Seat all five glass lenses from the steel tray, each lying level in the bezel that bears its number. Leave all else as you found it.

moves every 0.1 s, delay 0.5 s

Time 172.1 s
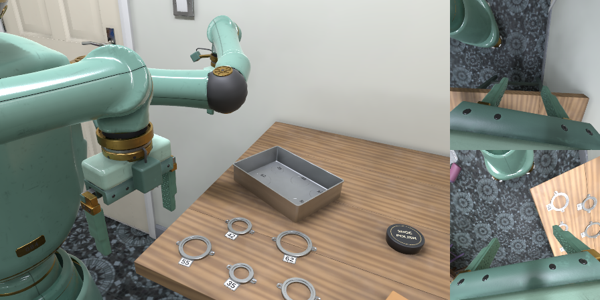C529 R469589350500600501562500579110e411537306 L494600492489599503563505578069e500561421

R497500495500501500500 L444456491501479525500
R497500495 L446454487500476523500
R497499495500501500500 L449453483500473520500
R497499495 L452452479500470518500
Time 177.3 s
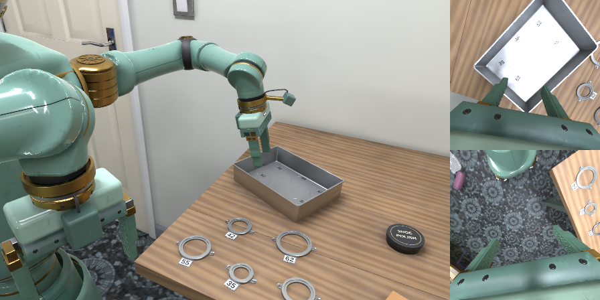C529 R458589327500600501573500568110e396537290 L524614440519598493465500406069e474562505

L499510500
L500505501500500500500
L500502500
hold
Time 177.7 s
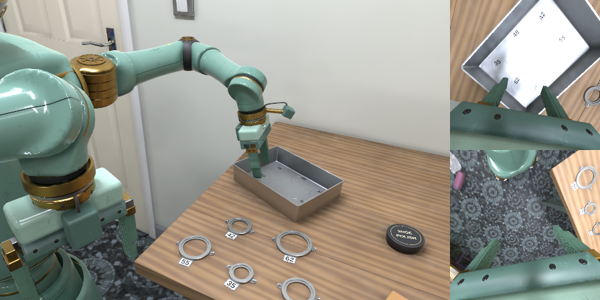C529 R458589327500600501573500568110e396537290 L524622440518598493465500406069e474562505

hold
hold
L500500501500500500497
hold
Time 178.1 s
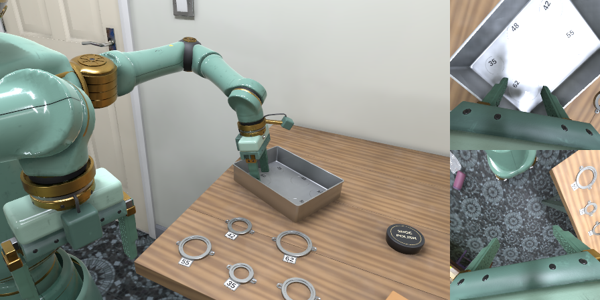C529 R458589327500600501573500568110e396537290 L524628440518598493465499406069e474563505

L499499500500500500497
L499499500
L500499500500500500497
hold
L499500500500500500497
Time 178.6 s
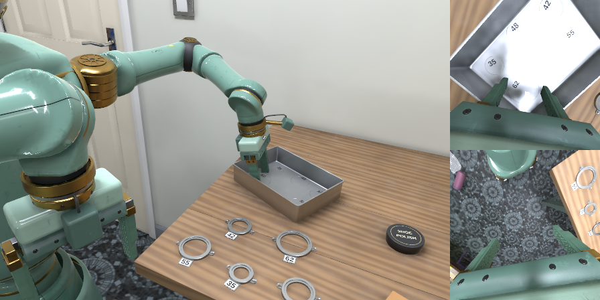C529 R458589327500600501573500568110e396537290 L524629440518598493465499406066e474563504

hold
hold
hold
L500488500
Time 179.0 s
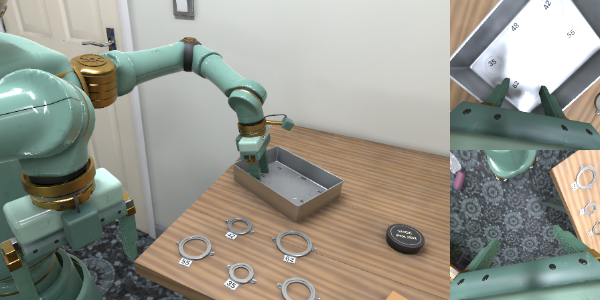C529 R458589327500600501573500568110e396537290 L524629440518598493465499406062e474563504

L500476499
L501465494
L502458487
L505459475
L509464463
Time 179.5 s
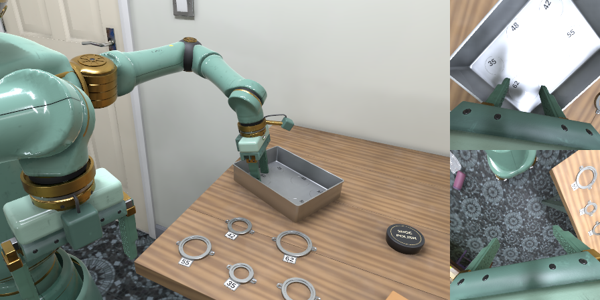C529 R458589327500600501573500568110e396537290 L524628440518598493465500406061e474563504

L512471454e536498462
L512479449e534494458
L512487448
L512496447
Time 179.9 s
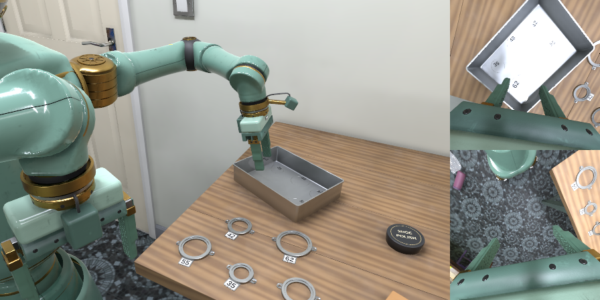C529 R458589327500600501573500568110e396537290 L525612436518598493465499406061e476562503

L513505447
L513515449
L511526456
L508534465
